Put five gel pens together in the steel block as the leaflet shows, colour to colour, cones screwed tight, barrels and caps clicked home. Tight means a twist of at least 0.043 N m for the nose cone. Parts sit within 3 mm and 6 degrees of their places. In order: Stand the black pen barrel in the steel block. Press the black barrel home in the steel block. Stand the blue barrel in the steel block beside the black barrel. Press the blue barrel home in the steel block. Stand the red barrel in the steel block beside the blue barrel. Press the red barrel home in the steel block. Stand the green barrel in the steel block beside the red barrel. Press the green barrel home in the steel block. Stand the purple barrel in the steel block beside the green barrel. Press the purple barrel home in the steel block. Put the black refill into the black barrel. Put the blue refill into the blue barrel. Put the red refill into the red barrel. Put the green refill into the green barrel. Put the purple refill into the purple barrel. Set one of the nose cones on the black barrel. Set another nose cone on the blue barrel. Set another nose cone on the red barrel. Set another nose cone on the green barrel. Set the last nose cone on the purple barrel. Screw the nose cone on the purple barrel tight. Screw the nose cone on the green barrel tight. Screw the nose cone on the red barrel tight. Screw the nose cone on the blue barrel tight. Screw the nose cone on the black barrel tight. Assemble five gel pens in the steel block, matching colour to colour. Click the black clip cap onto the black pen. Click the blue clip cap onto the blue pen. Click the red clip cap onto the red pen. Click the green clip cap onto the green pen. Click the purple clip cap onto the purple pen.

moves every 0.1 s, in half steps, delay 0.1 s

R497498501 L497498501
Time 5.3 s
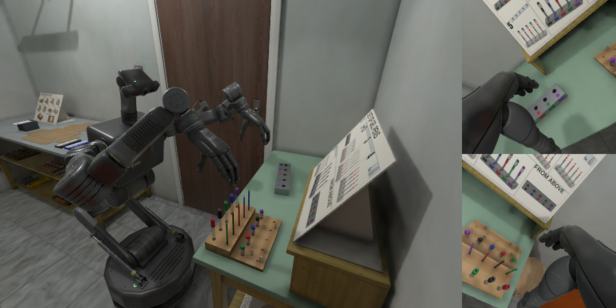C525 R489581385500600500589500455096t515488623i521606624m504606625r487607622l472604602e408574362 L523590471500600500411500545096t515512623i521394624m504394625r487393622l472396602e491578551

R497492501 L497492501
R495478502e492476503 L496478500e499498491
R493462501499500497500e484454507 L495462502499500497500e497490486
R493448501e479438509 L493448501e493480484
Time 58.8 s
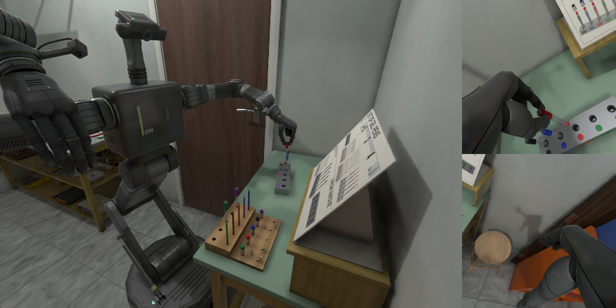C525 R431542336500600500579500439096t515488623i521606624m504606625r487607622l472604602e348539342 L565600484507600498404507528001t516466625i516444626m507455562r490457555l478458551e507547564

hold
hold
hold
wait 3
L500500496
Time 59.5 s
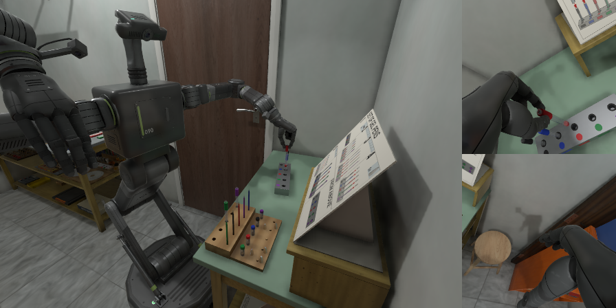C525 R431542335500600500579500439096t515488623i521606624m504606625r487607622l472604602e348539342 L565603484507600498404507528002t516466625i516444626m507455562r490457555l478458551e507547564

hold
hold
hold
L502522501
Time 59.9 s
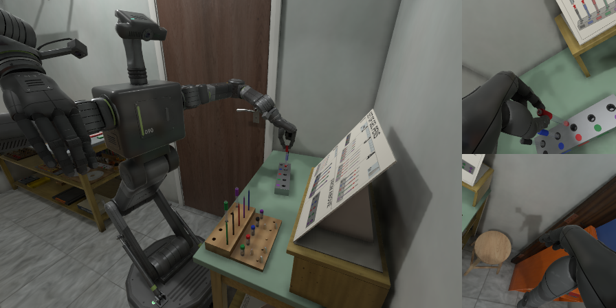C525 R431542335500600500579500439096t515488623i521606624m504606625r487607622l472604602e348539342 L565603483507600498404507528002t516466625i516444626m507455562r490457555l478458551e507547564

L502542501
L502552501
L502542501t501487496i502511496
L500530500
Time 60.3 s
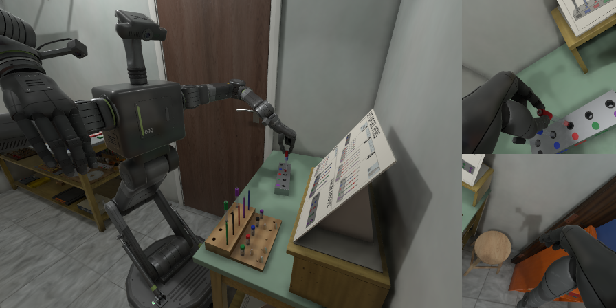C525 R431542335500600500579500439096t515488623i521606624m504606625r487607622l472604602e348539342 L565611484507600498404507528001t516466625i516444626m507455562r490457555l478458551e508547563

L500516500
L500510500
L500508500
L501512498501500503500
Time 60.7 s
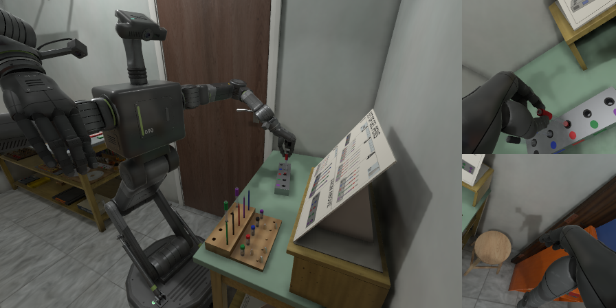C525 R431542335500600500579500439096t515488623i521606624m504606625r487607622l472604602e348539342 L565614484507600498404507528001t515466624i516444626m507455562r490457555l478458551e509548563

L503512497
L503508497501500503500
L503502499
hold
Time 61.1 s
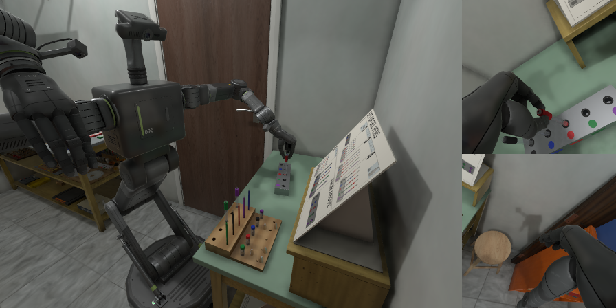C525 R431542335500600500579500439096t515488623i521606624m504606625r487607622l472604602e348539342 L566616483505600499404505528001t515466624i516444626m507455562r490457555l478458551e510548562

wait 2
L500500500t501494498i501506498
Lt500499500i500501500
Lt500501500i500499500
Lt500502500i500499500
Lt500502500i500498500
Lt500503500i499497500
Lt500507500i499491500m500501504r500502504l500501503
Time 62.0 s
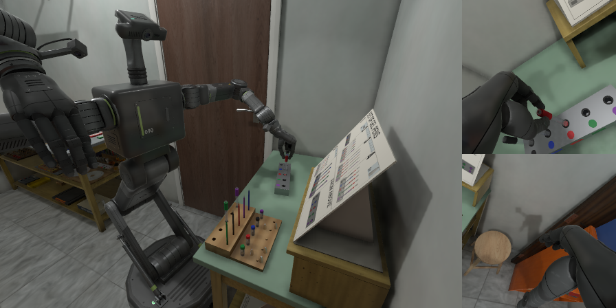C525 R431542335500600500579500439096t515488623i521606624m504606625r487607622l472604602e348539342 L566616483505600499404505528005t514468625i516442626m507455562r490457555l478458551e510548561

Lt500504500i499493500
Lt501502500m500501508r500502507l501502506
Lm500500505r500500504l501501503
Li500500499m500499504r500500504
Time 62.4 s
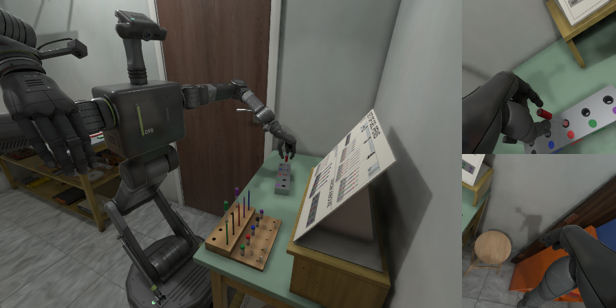C525 R431542335500600500579500439096t515488623i521606624m504606625r487607622l472604602e348539342 L566617483505600499404505528013t514473625i515434626m507456567r490459560l478460554e510548561

Lm500500502r500500502l500500502
Lm500500502r500500502
Lm500500502r500500502
L500490500m500500502l500500502
L500476500r500501501
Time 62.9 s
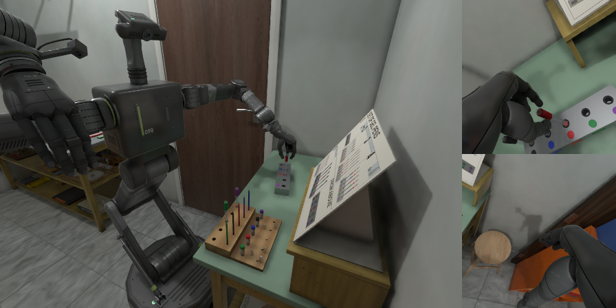C525 R431542335500600500579500439096t515488623i521606624m504606625r487607622l472604602e348539342 L566616483505600499404505528013t515473625i515434625m507456573r490459565l478460558e510548562

L498464499r500501501l501500501
L496458500
L486464503
L472478506
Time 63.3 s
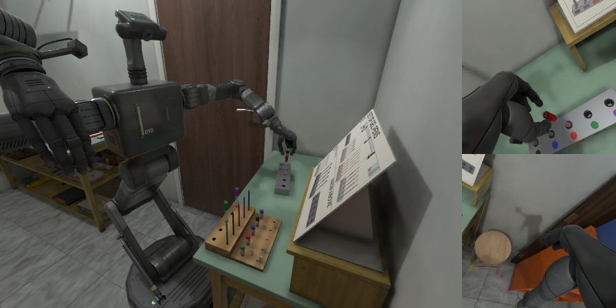C525 R431542335500600500579500439096t515488623i521606624m504606625r487607622l472604602e348539342 L565611484505600499404506528013t515473625i515434625m507456574r490460566l479460559e508548563

L469494507
L483504506
L495506502
hold
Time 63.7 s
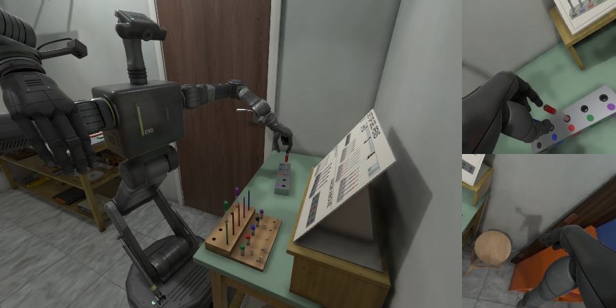C525 R430542335500600500579500439096t515488623i521606624m504606625r487607622l472604602e348539342 L560608485505600498404506528013t515473625i515434625m507456574r490460566l479460559e506548565

hold
hold
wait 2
L503508499
L503516499
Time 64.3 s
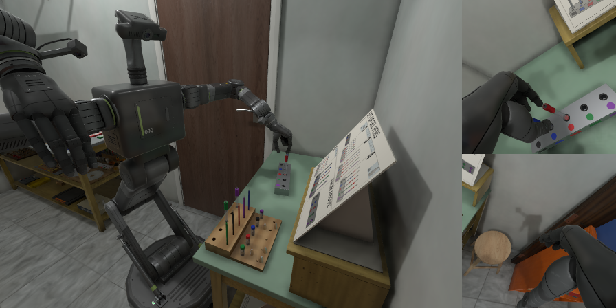C525 R431542335500600500579500439096t515488623i521606624m504606625r487607622l472604602e348539342 L560609485505600499404505528013t515473625i515434625m507456574r490460566l479460559e506548565

L500520500
L500518500
L500524500
L499530502
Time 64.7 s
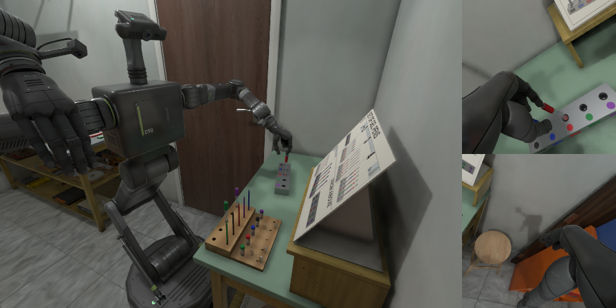C525 R430542335500600500579500439096t515488623i521606624m504606625r487607622l472604602e348539342 L561611485506600498404506528013t515473625i515434625m507456574r490460566l479460559e506548565

L499530502
L498534506i499499501
L497538507i499498502
L499538508i499497502
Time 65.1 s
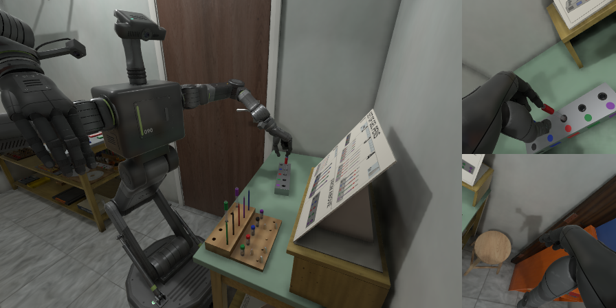C525 R430542335500600500579500439096t515488623i521606624m504606625r487607622l472604602e348539342 L561614484507600498404508528012t515473625i515436624m507456574r490460566l479460559e507548564

hold
Li500496501
hold
hold
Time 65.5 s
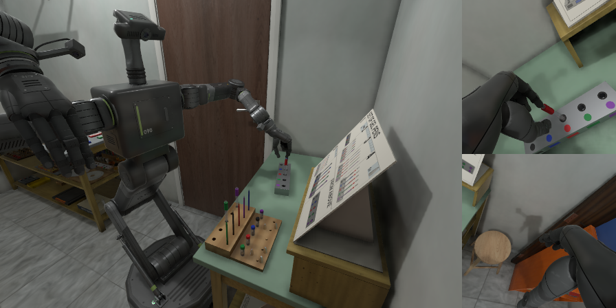C525 R430542335500600500579500439096t515488623i521606624m504606625r487607622l472604602e348539342 L561615484508600497405509529012t515473625i515435625m507456574r490460566l479460559e507548564

L497504507i499496501
L496476505
L487450488
L472432467i500501500
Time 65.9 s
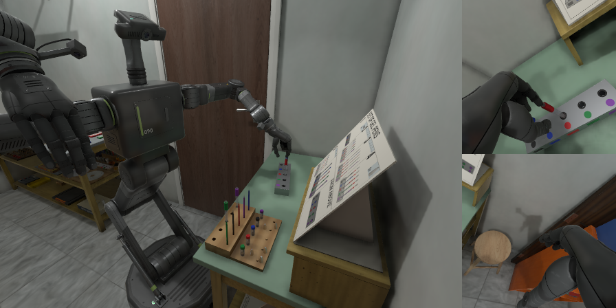C525 R431542335500600500579500439096t515488623i521606624m504606625r487607622l472604602e348539342 L560613485506600498404506528014t515473625i515431626m507456574r490460566l479460559e506548565

L450440443i501502500
L437450422
L429466410
L426474407i500501499e564482422
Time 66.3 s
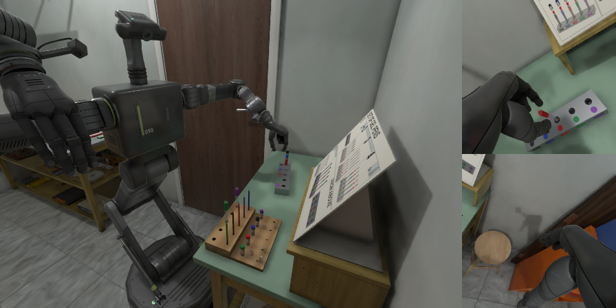C525 R430542336500600500579500439096t515488623i521606624m504606625r487607622l472604602e348539342 L550601473506600498404506528013t515473625i515433626m507456574r490460566l479460559e513547557

L425484409500500500500e564478407
L425486409
L423492408
L423494408
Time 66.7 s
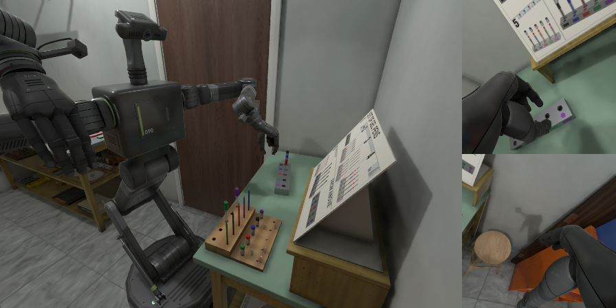C525 R431542335500600500579500439096t515488623i521606624m504606625r487607622l472604602e348539342 L537598457506600498404506528013t515473625i516434625m507456574r490460566l479460559e523543543

L423498408e541488363
L425500409e529486356
L423502408500500500500
L423506408
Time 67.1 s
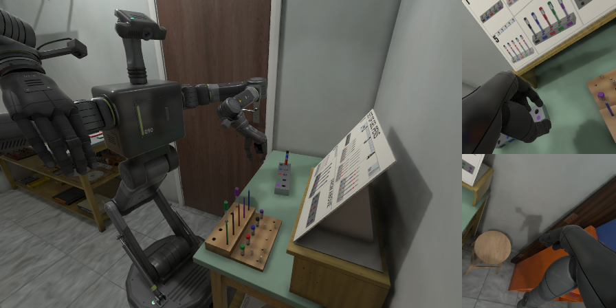C525 R431542335500600500579500439096t515488623i521606624m504606625r487607622l472604602e348540342 L520598436506600498404506528013t515473625i516434625m507456574r490460566l479460559e533541508

L423508408
L424512411e477494361
L425516413e463480364
L429522415498500499500e453468373
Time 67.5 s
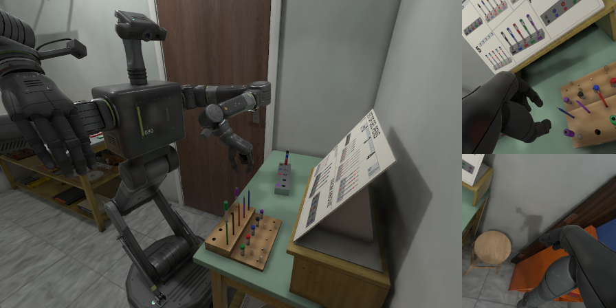C525 R431542335500600500579500439096t515488623i521606624m504606625r487607622l472604602e348539342 L507600419506600499404506528013t515473625i516434625m507456574r490460566l479460559e531542486

L439534428e454490395
L452540444e460512419
L473544472e476528453
L490538492
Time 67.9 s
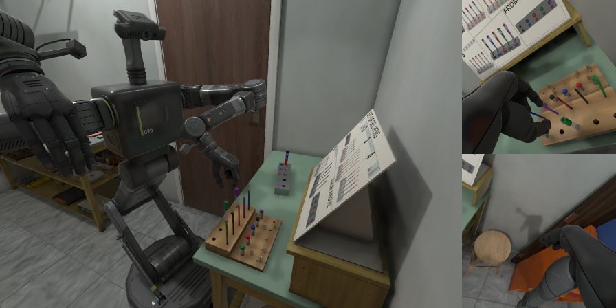C525 R430542335500600500579500439096t515488623i521606624m504606625r487607622l472604602e348539342 L493607403507600499404507528013t515473625i516434625m507456574r490460566l479460559e521541463

L501522503
hold
hold
hold
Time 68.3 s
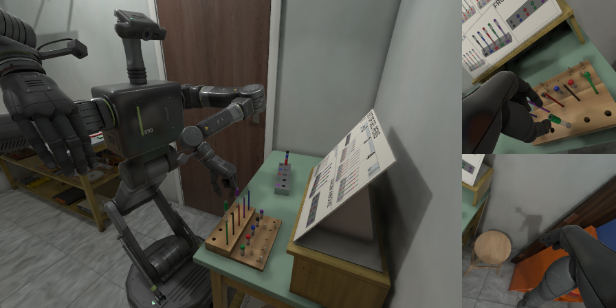C525 R431542335500600500579500439096t515488623i521606624m504606625r487607622l472604602e348539342 L493612403506600498404507528013t515473625i516434625m507456574r490460566l479460559e521543462

hold
hold
hold
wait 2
L500498504
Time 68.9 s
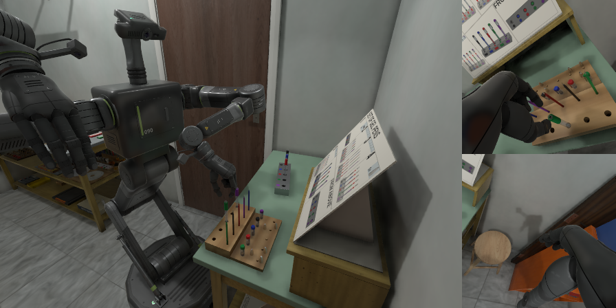C525 R431542335500600500579500439096t515488623i521606624m504606625r487607622l472604602e348539342 L493612403506600498404507528013t515473625i516434625m507456574r490460566l479460559e521543463

hold
hold
hold
L501524503
L501548503
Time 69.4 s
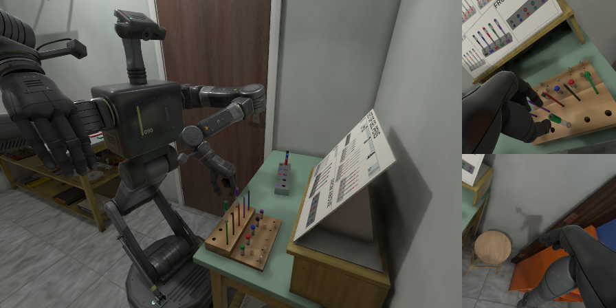C525 R431542335500600500579500439096t515488623i521606624m504606625r487607622l472604602e348539342 L493612403506600498404507528013t515473625i516434625m507456574r490460566l479460559e521543463

L501554503
L501540503
L501522503
hold
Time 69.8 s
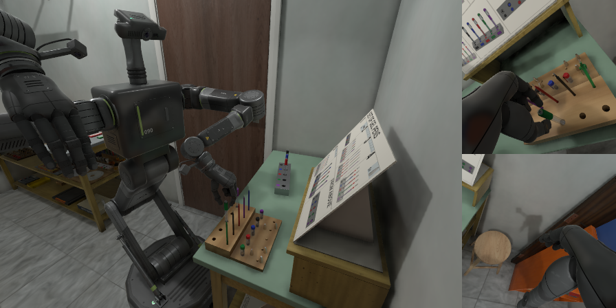C525 R431542335500600500579500439096t515488623i521606624m504606625r487607622l472604602e348539342 L493621403506600498404507528013t515473625i516434625m507456574r490460566l479460559e521549462

hold
hold
Lt500494500i500504501
hold
Lt500494500i500505500
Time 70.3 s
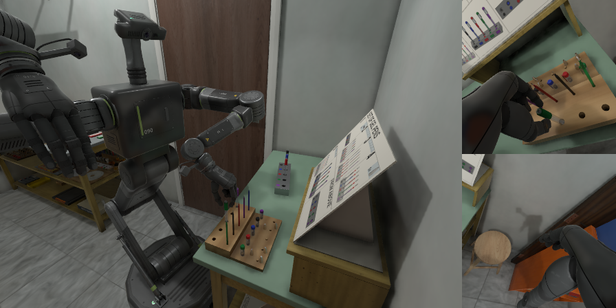C525 R431542335500600500579500439096t515488623i521606624m504606625r487607622l472604602e348539342 L493622403506600498404507528009t515470625i515436626m507456574r490460566l479460559e521550462

Lt500495500i501508500
Lt500495500
Lt500495500i501507500
Lt500495498i500505498
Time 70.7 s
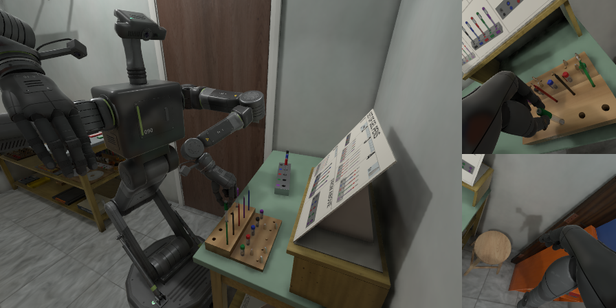C525 R431542335500600500579500439096t515488623i521606624m504606625r487607622l472604602e348539342 L493622403506600498404507528002t515466625i516441627m507456574r490460566l479460559e521550462

Lt501491497i501509496m500500498r500500498l500500498
Lt501487495i502512494m500500497r500500497
Lm500500497r500500497l501500497
L499490502t501487496i502513496m500500497r500500497e498488495
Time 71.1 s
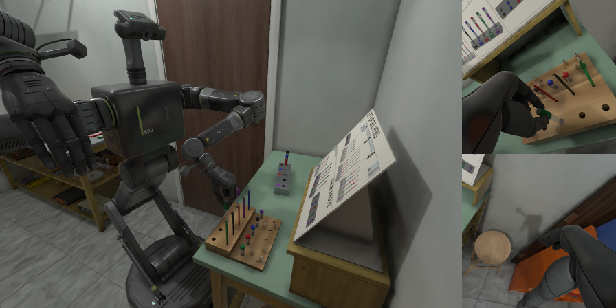C525 R431542335500600500579500439096t515488623i521606624m504606625r487607622l472604602e348539342 L493622403506600498404507528000t515465624i516442625m507456571r490460564l479460558e521550462

L499478502t502488496m500500497r500500497l501500498
L499460502m500500497r500500497l500500498
L501446503
L502432505m500500497r500500497l500500498
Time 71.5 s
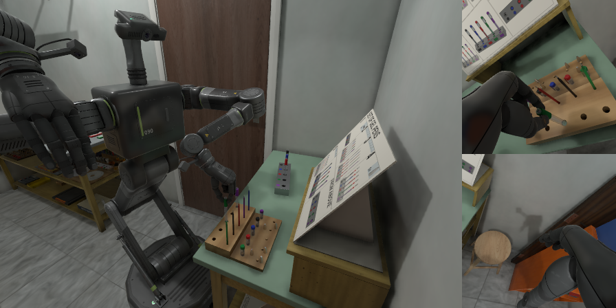C525 R431542335500600500579500439096t515488623i521606624m504606625r487607622l472604602e348539342 L493617403506600498404507528000t515465624i516443626m507456568r490460561l479460555e521547462

L505420509e505450515
L517408518m500500497r500499497l500499498e511440531
Re497502501 L531402530e514422549
L548408548m500499498l500499498e519416575
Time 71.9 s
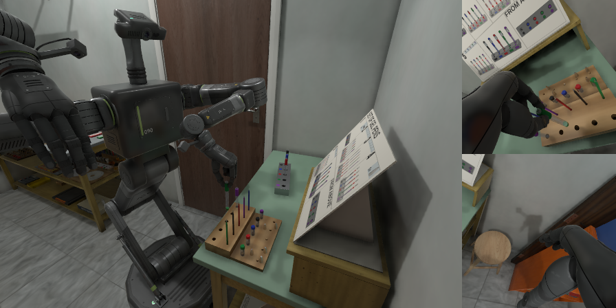C525 R431542335500600500579500439096t515488623i521606624m504606625r487607622l472604602e348539342 L495601405506600498404507528000t515465624i516443626m507456565r490460558l479460552e523538466

L563420562e522430595
L573442575r499499499l500499499e528462615
L581458583e525482625
L584476586
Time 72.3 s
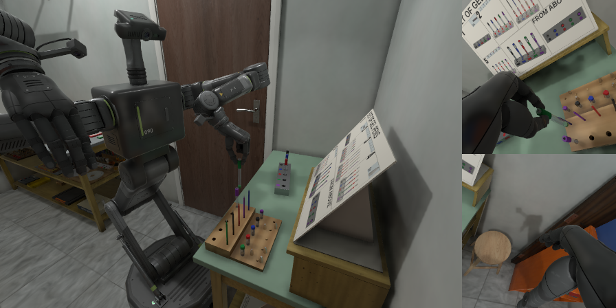C525 R431542335500600500579500439096t515488623i521606624m504606625r487607622l472604602e348539342 L508586418506600498404507528001t515465624i516443626m507455563r490459556l478459551e527525484

L586486587t503487496m500500499r500498499
L586498585
L586504585501500498500
L586512585
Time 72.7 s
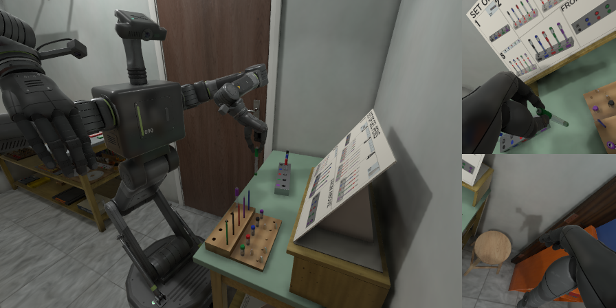C525 R431542335500600500579500439096t515488623i521606624m504606625r487607622l472604602e348539342 L527584437506600498404507528001t515465624i516443626m507455563r490457556l478458551e530528518

L586516587
L586522587
L583526583
L583530582
